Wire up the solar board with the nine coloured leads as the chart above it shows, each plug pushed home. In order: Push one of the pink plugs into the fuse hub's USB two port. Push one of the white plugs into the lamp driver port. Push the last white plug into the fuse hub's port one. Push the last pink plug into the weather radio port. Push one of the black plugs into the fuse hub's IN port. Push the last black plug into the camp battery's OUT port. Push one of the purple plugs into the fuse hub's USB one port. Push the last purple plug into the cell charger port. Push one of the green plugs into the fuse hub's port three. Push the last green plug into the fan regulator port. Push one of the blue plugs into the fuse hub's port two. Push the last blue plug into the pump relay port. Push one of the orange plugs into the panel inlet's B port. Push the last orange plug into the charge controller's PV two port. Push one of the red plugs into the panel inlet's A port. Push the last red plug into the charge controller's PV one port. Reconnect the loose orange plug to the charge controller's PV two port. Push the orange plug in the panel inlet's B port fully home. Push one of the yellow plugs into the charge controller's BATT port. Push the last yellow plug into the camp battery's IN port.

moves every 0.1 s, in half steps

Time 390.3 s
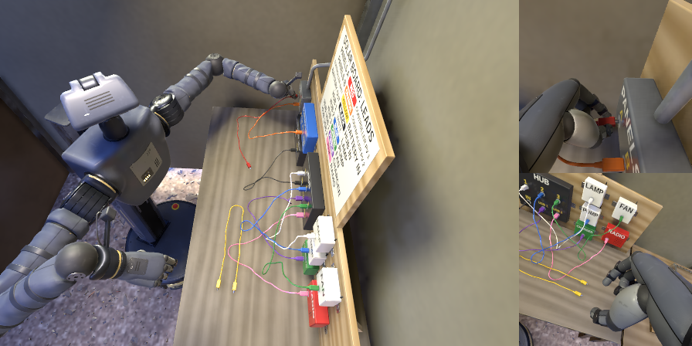C555 R446686307503597526599500489024t515520625i515574625m507543574r490540566l479539560e357682272 L555726524561577517527500404000t510461623i515439627m506455563r490457555l478458551e462690527

L523504492500498500500t510469485
L523504492500498500500t509468484
L525504491
hold
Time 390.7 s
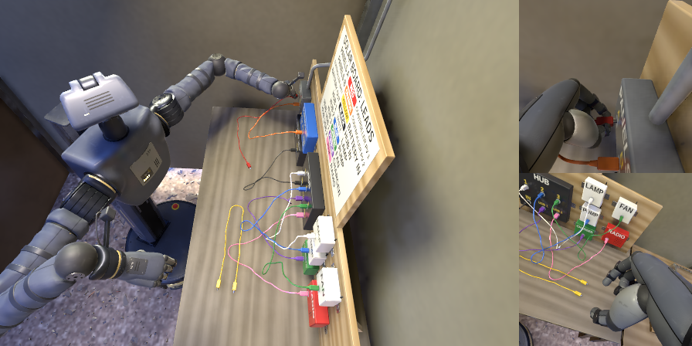C555 R446686307503597526599500488024t515520625i515574625m507543574r490540566l479539560e357682272 L556726524560578519530500405000t508458622i515437627m506455563r490457555l478458551e464689525

L522506493499502498500
hold
L520506494
hold
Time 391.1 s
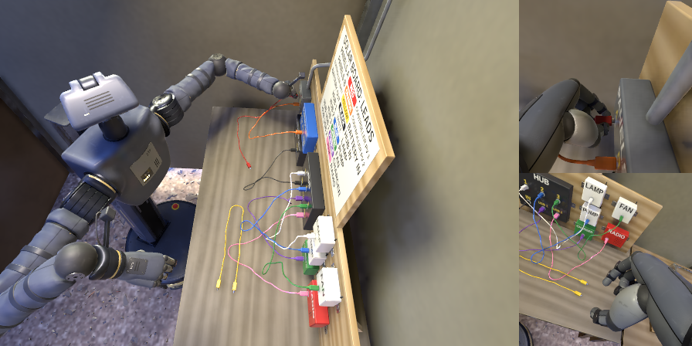C555 R446686307503597526599500488024t515520625i515574625m507543574r490540566l479539560e357682272 L557725524560578519531500405000t506456621i515436627m506455563r490457555l478458551e465689525

hold
L516502492499494498500
L513500491499484498500
R509502499 L513502491500488500500
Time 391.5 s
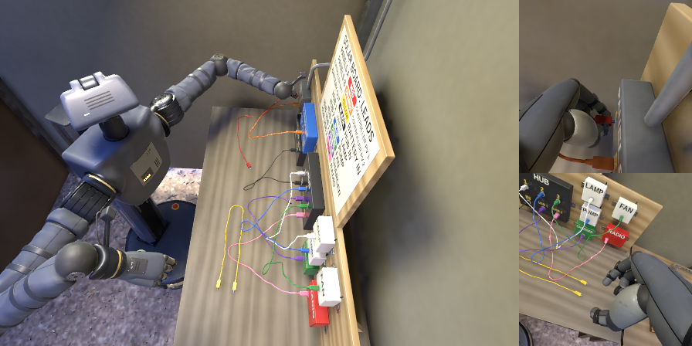C555 R446686307503597526599500488024t515520625i515574625m507543574r490540566l479539560e357682272 L557725524559577523537499407000t506456621i515436627m506455563r490457555l478458551e467688523

hold
L513502494
L515502493
L516502492
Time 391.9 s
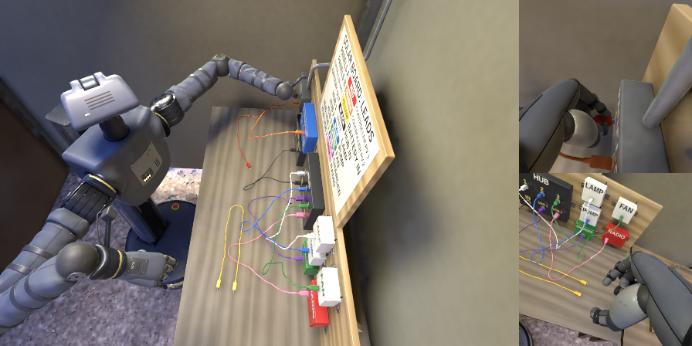C555 R446686307503597526599500488024t515520625i515574625m507543574r490540566l479539560e357682272 L557725524558578525539500408000t506455621i515436627m506455563r490457555l478458551e468688523

hold
hold
L517502494499498498500
L519500492499492498500
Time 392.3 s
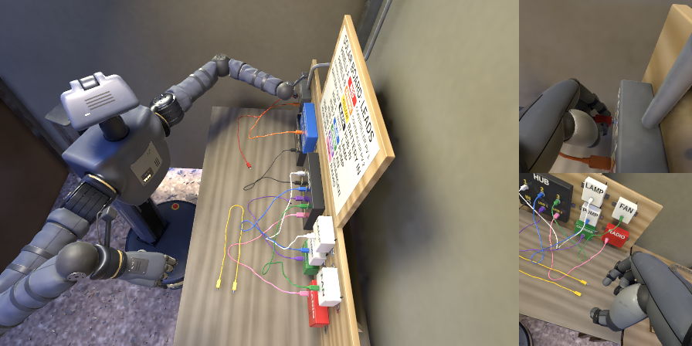C555 R446686307503597526599500488024t515520625i515574625m507543574r490540566l479539560e357682272 L557725524558578525540500409000t505455621i515436627m506455563r490457555l478458551e469687522

L518500491
R505502497 L517500489t515475487
hold
L517504489
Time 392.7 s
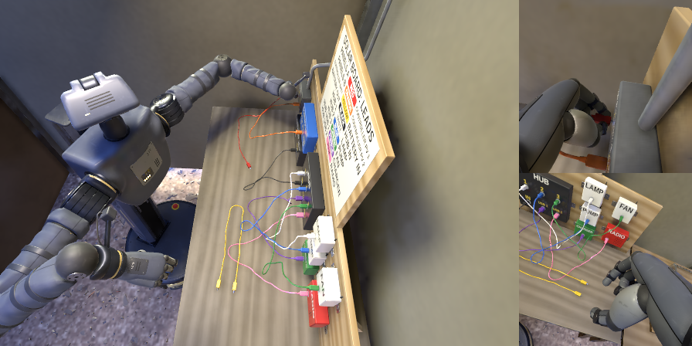C555 R446686307503597526599500488024t515520625i515574625m507543574r490540566l479539560e357682272 L558725524557578527544500410000t504454620i515436627m506455563r490457555l478458551e471687521

L517506489
L516508492
L516508495
L514504496
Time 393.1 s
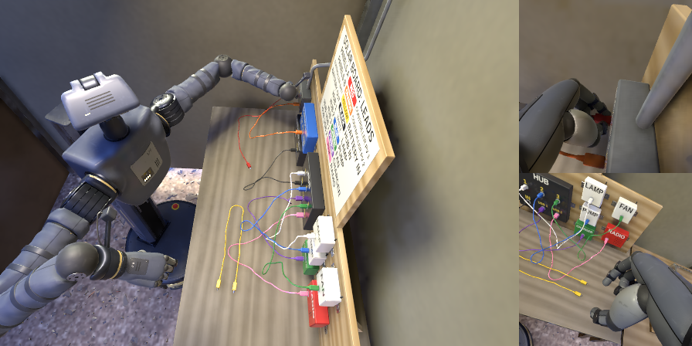C555 R446686307503597526599500488024t515520625i515574625m507543574r490540566l479539560e357682272 L559725524557578527544500410000t505454620i515435627m506455563r490457555l478458551e471687521

L515502493
R507502500 L515502493
hold
hold
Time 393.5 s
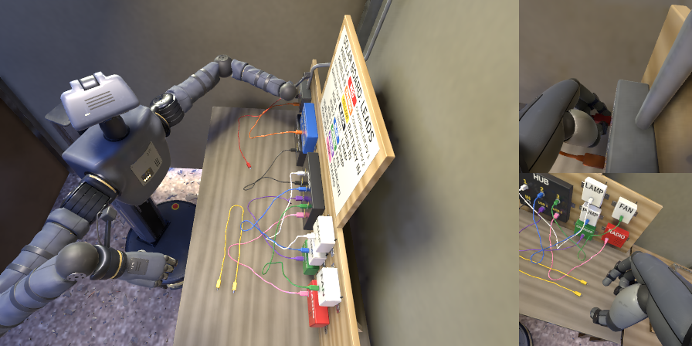C555 R446686307503597526599500488024t515520625i515574625m507543574r490540566l479539560e357682272 L559725524557578527544500410000t505454620i515435627m506455563r490457555l478458551e471687520

hold
L510502493
L505502497
L502500496
L499500496
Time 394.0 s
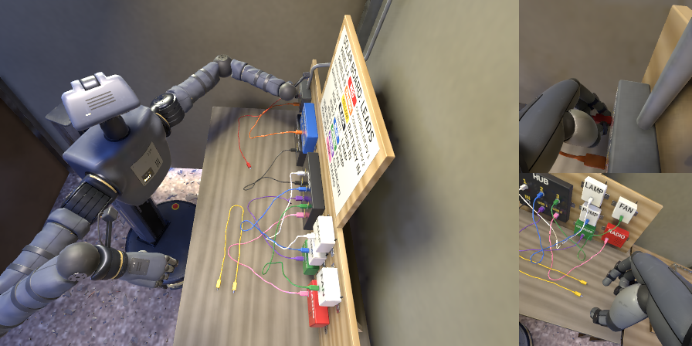C555 R447686307503597526599500488024t515520625i515574625m507543574r490540566l479539560e357682272 L558725524557577527543499410000t506454621i516436627m506455563r490457555l478458551e470687521

L499500496
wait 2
L501500497500500500500
hold
R500500500 Lt515474487i508543478
hold
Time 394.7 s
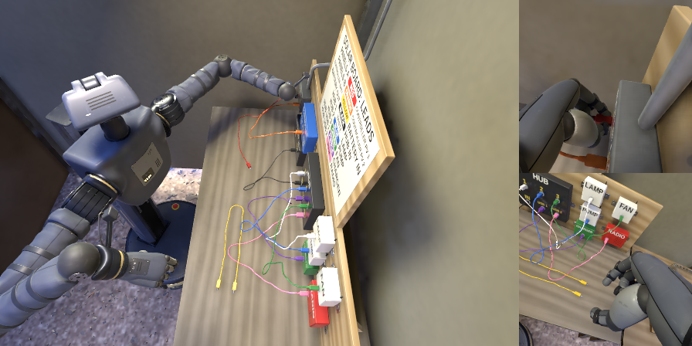C555 R447686307503597526599500488024t515520625i515574625m507543574r490540566l479539560e357682272 L558725524557577527543499410000t506455621i516436627m506455563r490457555l478458551e470687521

L500500500500500500500
hold
hold
hold
L500500500
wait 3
Lt512477490i505534485
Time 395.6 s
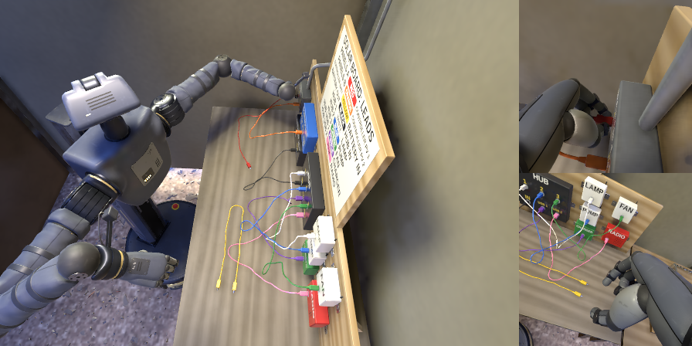C555 R447686307503597526599500488024t515520625i515574625m507543574r490540566l479539560e357682272 L558725524557577527543499410000t506456622i516437627m506455563r490457555l478458551e470687522

Lt505491497i502514496
Lt500501500i500499500
Lt500502500i499497500
Lt501503500i499497500
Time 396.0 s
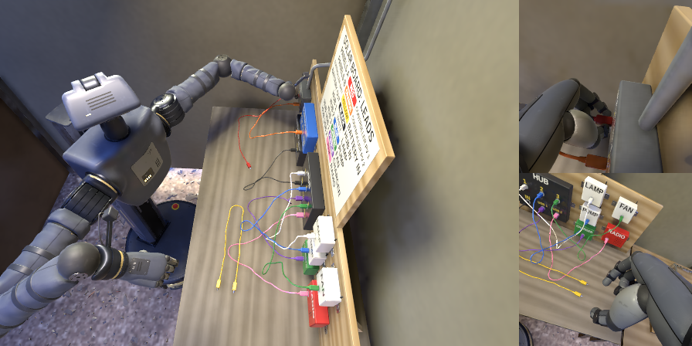C555 R447686307503597526599500488024t515520625i515574625m507543574r490540566l479539560e357682272 L558725524557577527543499410000t505458622i517435628m506455563r490457555l478458551e470687522

Lt501504500i499497499
Lt505514501i499493498m500499503r500501502l500501501
Lt506519502i499490498m500500505r500502506l501502505
Lt507518502i500493499m500500506r500501504l500502504
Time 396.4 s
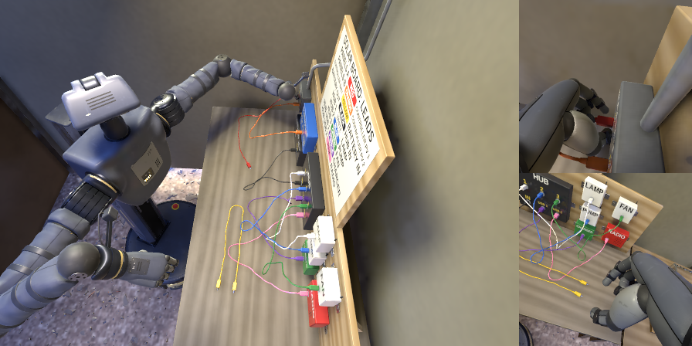C555 R447686307503597526599500488024t515520625i515574625m507543574r490540566l479539560e357682272 L557725524557577527544500410010t507466621i515428626m506455566r490458558l478459553e470687522

Lt509518503i500498500m500500506r500501506l501501506
Lt511517503m500501505r500501505
Lt512518503m500501504r500501505l501501504
L510500493t513519503r500500502
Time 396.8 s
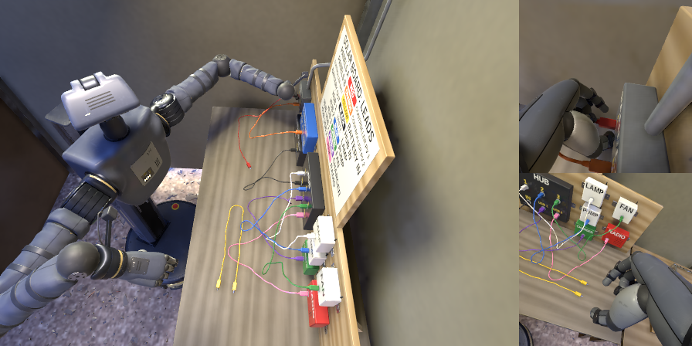C555 R446686307503597526599500489024t515520625i515574625m507543574r490540566l479539560e357682272 L556725525557578528544500410017t509473622i515426626m506456573r490460565l479461559e469687522

R503502498 L512498492t514520503r500500501
R503502498 L511496491t515521502m500500501
L502478489499504498500t516522502
L485458488t517522502
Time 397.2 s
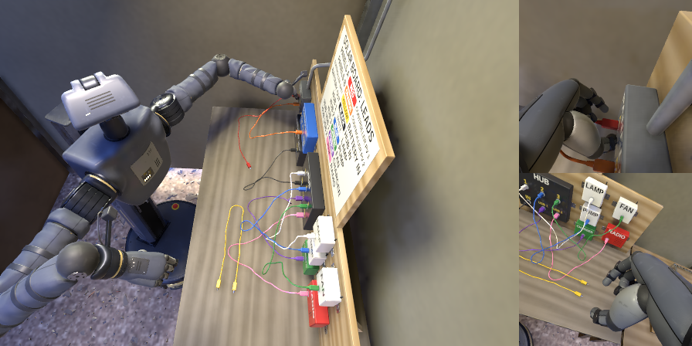C555 R447686307503597526599500488024t515520625i515574625m507543574r490540566l479539560e357682272 L555722524556578527542500409024t512480624i515426626m506456574r490460566l479461560e468687523

L452444488497502502500t518520501
L419446489494506509500
L412486471486522519500t503501500
L425532446480538525500t491488500
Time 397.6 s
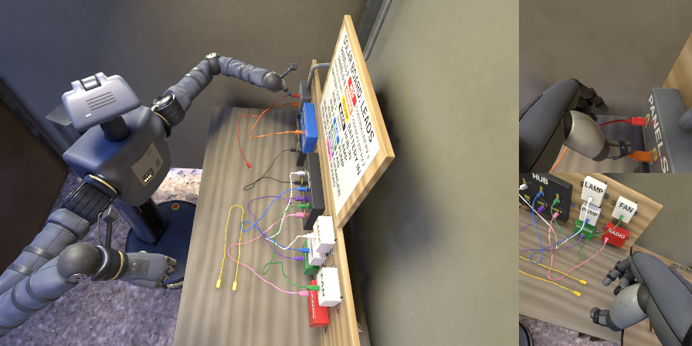C555 R447686307503597526599500488024t515520625i515574625m507543574r490540566l479539560e357682272 L540717518552584514531497405038t526494625i515426626m506456574r490460566l479461560e459690529

R501498502 L456568429477550527500t489486500
L484588417480556528500t491489500
L495592408483560525500
L493586402483562521500t498497500
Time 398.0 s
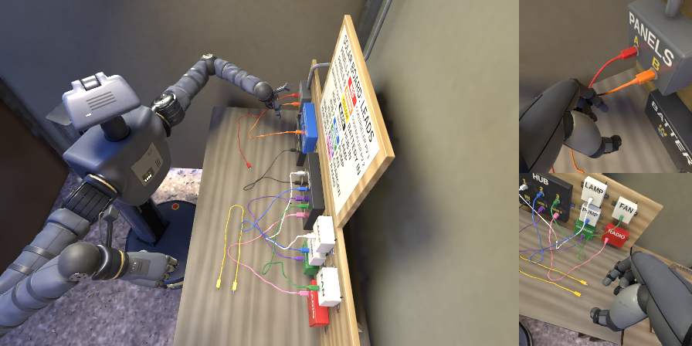C555 R447686307503597526599500488024t515520625i515574625m507543574r490540566l479539560e357682272 L535735499534593484492486401025t516481625i515426626m506456574r490460566l479461560e453693531

R497500499 L487574396482562516500
L483566389482564512500
L480558384482566509500
L477550381483564506500
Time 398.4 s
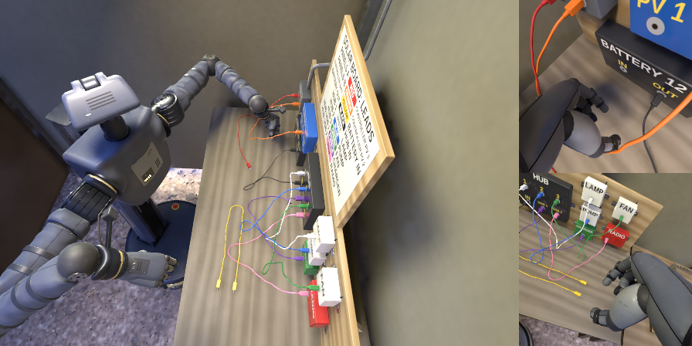C555 R447686307503597526599500488024t515520625i515574625m507543574r490540566l479539560e357682272 L531749475513591461451472417024t515480625i515426626m506456574r490460566l479461560e455693530

L476536382484564501500
L473524382485564495500
L467512383485560491500
R500500500e501500502 L465504384482558488500e525492486
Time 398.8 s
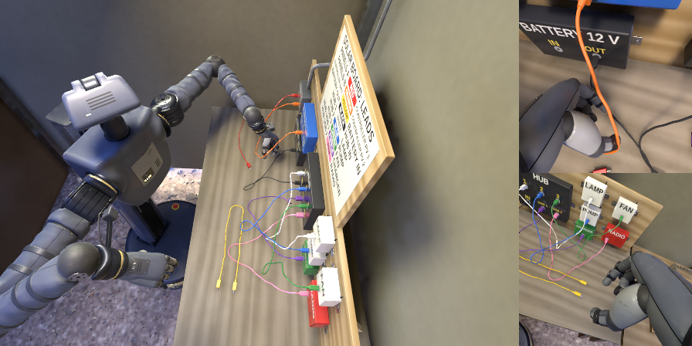C555 R447686307503597526599500488024t515520625i515574625m507543574r490540566l479539560e357682272 L525753452498587451423467446024t515480625i515426626m506456574r490460566l479461560e460692528

L465496387483558485500t500501499
L462488386482558480500
L455482386483556478500
L453476387483556473500t499503500
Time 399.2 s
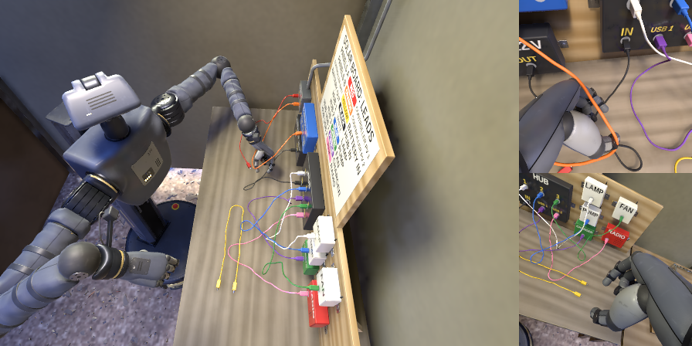C555 R447686307503597526599500488024t515520625i515574625m507543574r490540566l479539560e357682272 L516750426486581443403477491021t516477624i515426626m506456574r490460566l479461560e466691524

L452472390481554472500e534492475
L448470391480552470500t498507501e540492469
L464472416482540476500t500502501
L474482445486530485500t500500501
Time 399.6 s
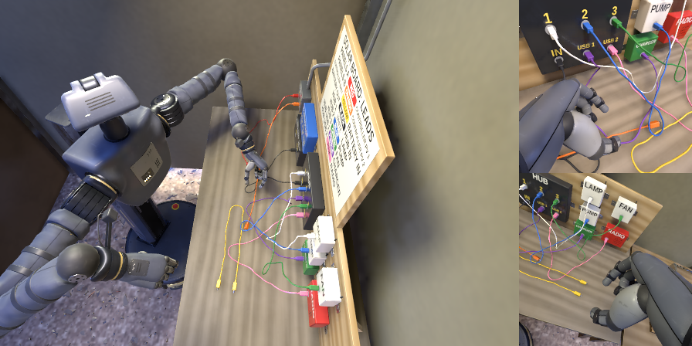C555 R447686306503597526599500488024t515520625i515574625m507543574r490540566l479539560e357682272 L507745406480577439403496525026t515482625i515426626m506456574r490460566l479461560e473690519

L489488476492516491500
Lt500499500
L499498498
hold
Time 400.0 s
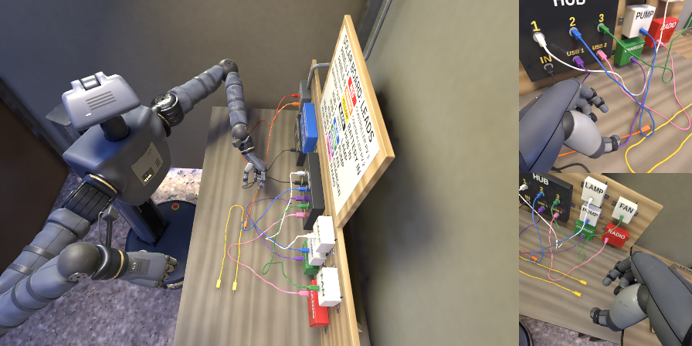C555 R447686307503597526599500488024t515520625i515574625m507543574r490540566l479539560e357682272 L506744404480576438405499530025t515481625i515426626m506456574r490460566l479461560e475690518

hold
hold
B500500507
B500500520
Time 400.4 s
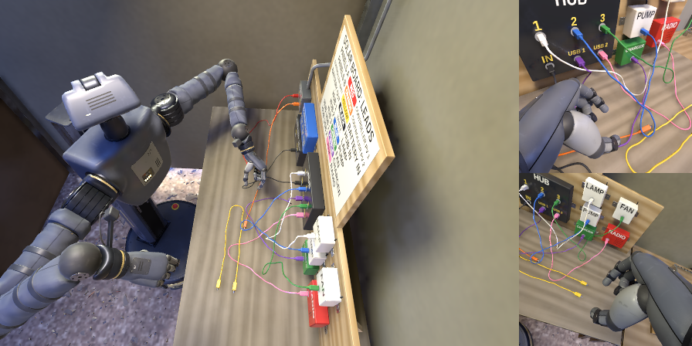C555 R448686308503597526599500490024t515520625i515574625m507543574r490540566l479539560e358682271 L506744405481576438404499528025t515481625i515426626m506456574r490460566l479461560e474690518

B500500536
R502500503 B500500549
L501500504 B500500559
R502500503 L501500504 B500500567
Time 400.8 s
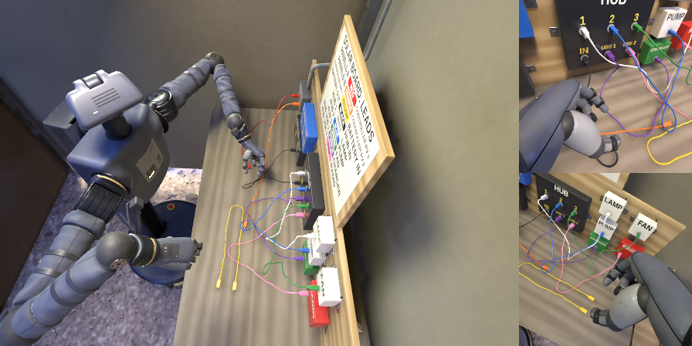C555 R463686319499597526600500505024t515520625i515574625m507543574r490540566l479539560e377682269 L505744424490576435401499514025t515481625i515426626m506456574r490460566l479461560e458690529

B500500572
B500500574
B500500573
B500500569
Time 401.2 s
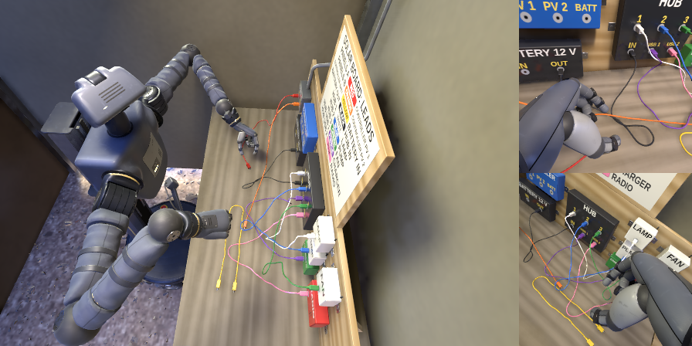C555 R479686336494597525597500524024t515520625i515574625m507543574r490540566l479539560e407682271 L500744447503576435400499494025t515481625i515426626m506456574r490460566l479461560e431690543

B500500563
B500500553
B500500541
B500500527
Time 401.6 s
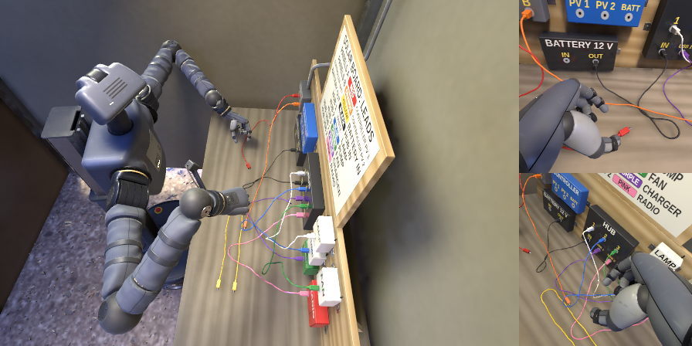C555 R490686354490597524592500540024t515520625i515574625m507543574r490540566l479539560e430682277 L492744467514576436403499477025t515481625i515426626m506456574r490460566l479461560e408690549

R498500497 L501500497 B500500513
L502500496
R499500496
hold
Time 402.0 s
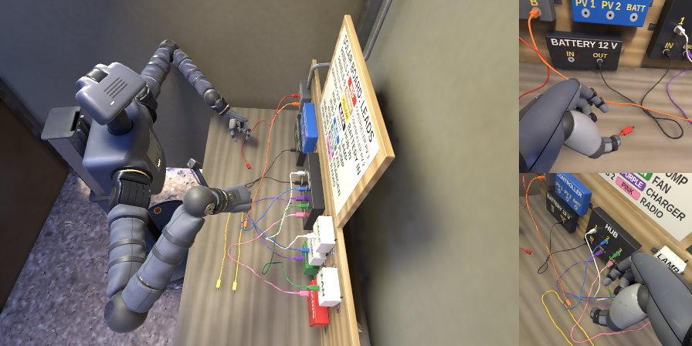C555 R491686354489597524591500542024t515520625i515574625m507543574r490540566l479539560e432682278 L492744468515576436403499476025t515481625i515426626m506456574r490460566l479461560e405690549

hold
hold
L501524504
L501548504
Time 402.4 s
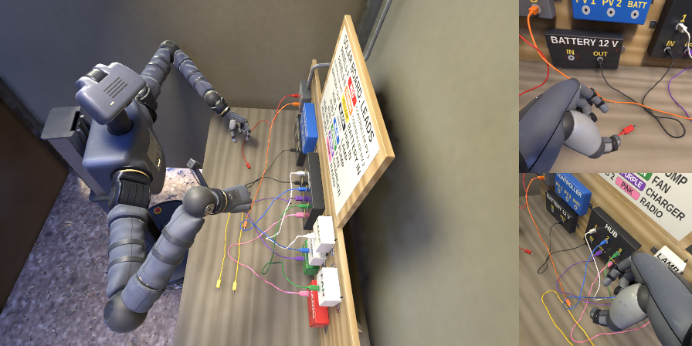C555 R491686354489597524591500541024t515520625i515574625m507543574r490540566l479539560e432682278 L492747468515576436403499476025t515481625i515426626m506456574r490460566l479461560e406691549

L503570498
L505578490
L505568482
L504546483
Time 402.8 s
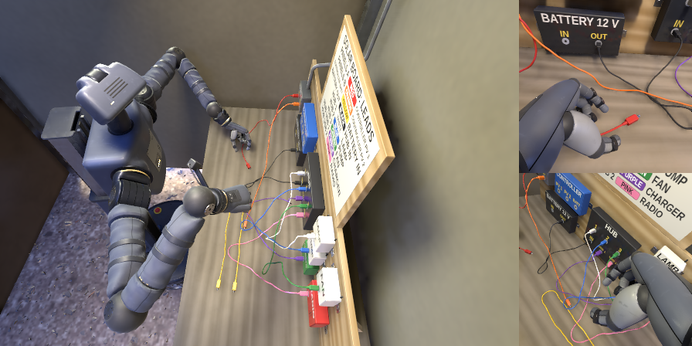C555 R491686354489597524591500541024t515520625i515574625m507543574r490540566l479539560e432682278 L493762466515576436403499476025t515481625i515426626m506456574r490460566l479461560e411697548

L502522489
hold
L500500500
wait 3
L498500501
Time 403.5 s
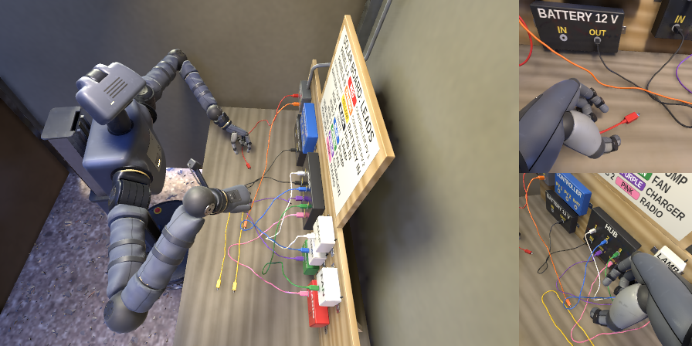C555 R491686354489597524591500541024t515520625i515574625m507543574r490540566l479539560e432682278 L493764465515576436403499476025t515481625i515426626m506456574r490460566l479461560e413700547

hold
L497500499
hold
hold
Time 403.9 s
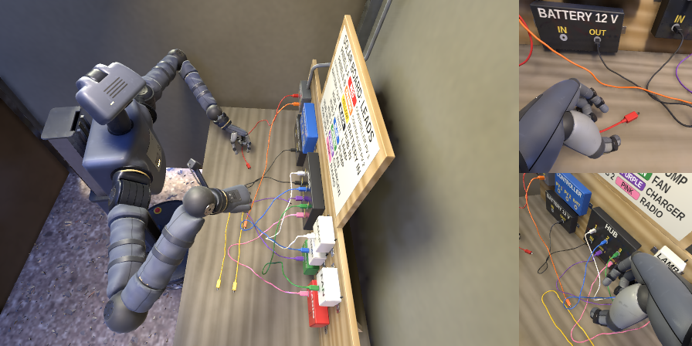C555 R491686354489597524591500541024t515520625i515574625m507543574r490540566l479539560e432682278 L493764465515576436403499476025t515481625i515426626m506456574r490460566l479461560e413700547

hold
L513510480500490500500t500494500i499506500e516536492
L525520458500482500500e530576480
L524522456499482498500t500494500i500506500e525592472
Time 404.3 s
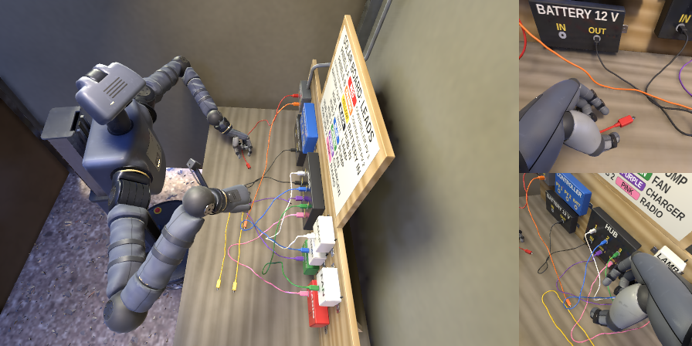C555 R491686354489597524591500541024t515520625i515574625m507543574r490540566l479539560e432682278 L496766459520576438405499469017t515476625i515431626m506456574r490460566l479461560e416707545

L519516466499484498500t501496499i501505499e506592472
L515514471499486498500t501490498i502511498m500500498r500500498l500499498e493602467
L514514470500488500500t500499500i500501500m500501500r500500501l500499500e480622451
L514518474500490500500m500500501r500500501e460642431
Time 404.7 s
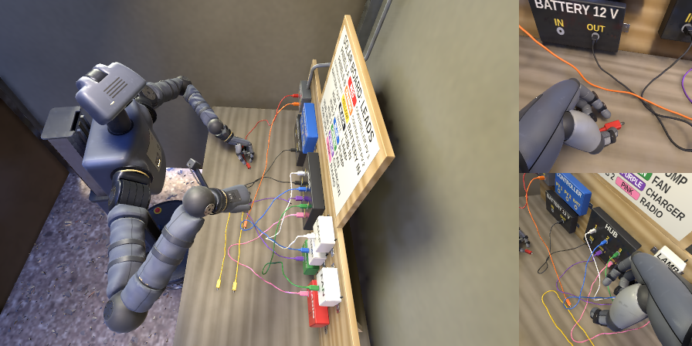C555 R491686354489597524591500541024t515520625i515574625m507543574r490540566l479539560e432682278 L500769453526575439408499460008t516470624i516437625m506457574r490460566l479460559e415729538

L511526481499492498500m500500501l500500501e435658404
L506530494500494500500e430634400
L501518502e457572437
Le484520479
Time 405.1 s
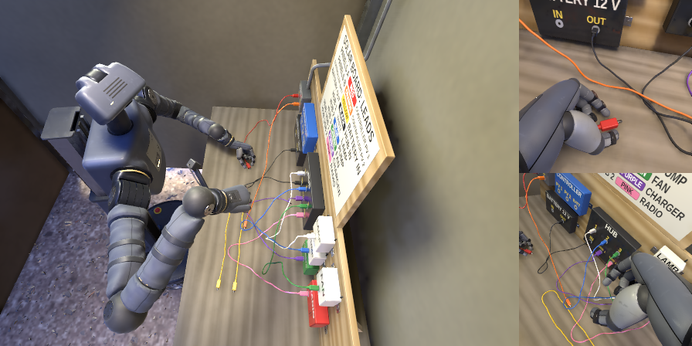C555 R491686354489597524591500541024t515520625i515574625m507543574r490540566l479539560e432682278 L501773452527575440410499457012t516472625i516434625m506456574r490460566l478461560e404754521

hold
Li499499500
L500504500t499494500i500504500
hold
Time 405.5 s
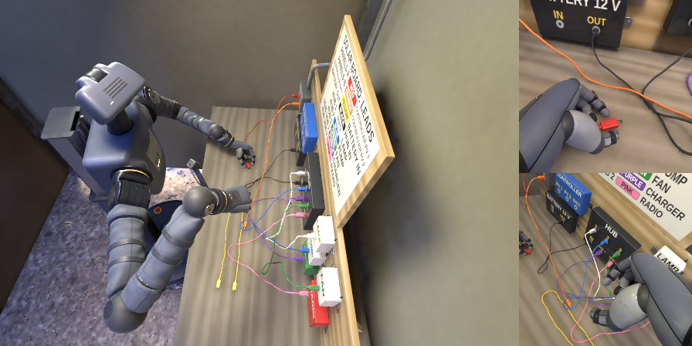C555 R491686354489597524591500541024t515520625i515574625m507543574r490540566l479539560e432682278 L501773452528575440410499457010t516471625i516435626m506456574r490460566l478461560e403755520

L500506500t499494500i500505500
Lt499494500i500506500
Lt499494500i500506500
Lt498493499i500507499
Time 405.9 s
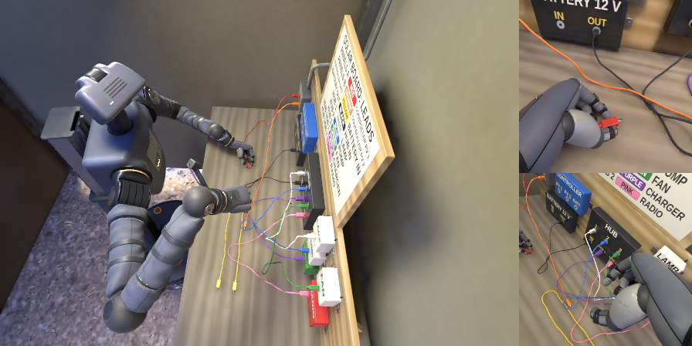C555 R491686354489597524591500541024t515520625i515574625m507543574r490540566l479539560e432682278 L501773452528575440410499457003t516466625i516439626m506456574r490460566l478461560e403755520

Lt499494498i501507498
Lt501482493i503519493m500500498r500500498l501500498
Lt502471487i505529486m500500497r500500497
L501506497500500500500t503467484i506532483m500500497r500500497l501500497
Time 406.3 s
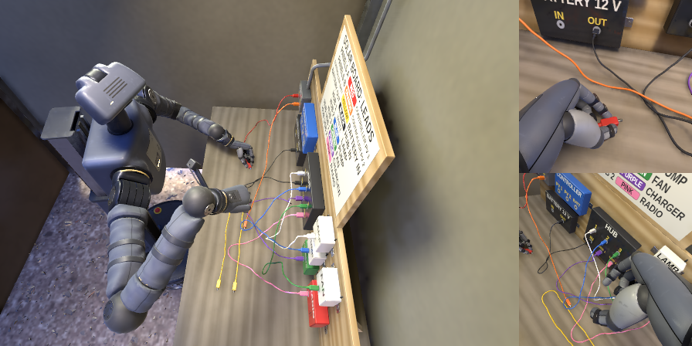C555 R491686354489597524591500541024t515520625i515574625m507543574r490540566l479539560e432682278 L501774452528575440410500457000t517463624i517441626m506456572r490460564l479460558e403755520

Li506533483m500500497r500500497
Lm500500497r500500497l500500498
L499492496502500503500m500500497r500500497l500500498
L502466492508500505500e532500494
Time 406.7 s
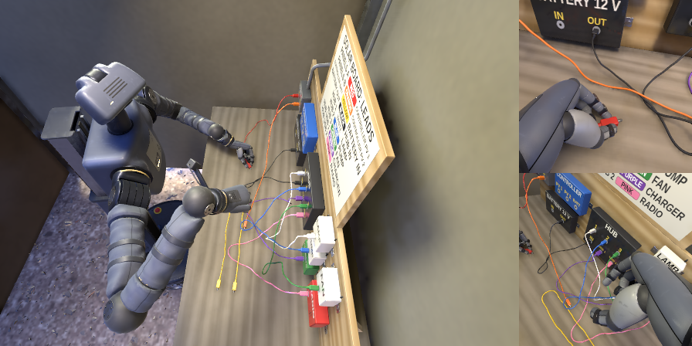C555 R491686354489597524591500541024t515520625i515574625m507543574r490540566l479539560e432682278 L501773452528576441410499457000t516463624i516441626m506456569r490460561l479460555e404755520

L511436495510492505500t502471486i506530485m500500497r500500497l500499498e552498488
L525422510509476506500t502474488i505527487m500500497l500499498e584466508
L534418523506462506500t502473488i505528487m500500497r500499497l500499498e606430531
L542420539504448502500t503470486i506531485m500500497l500499498e611408535
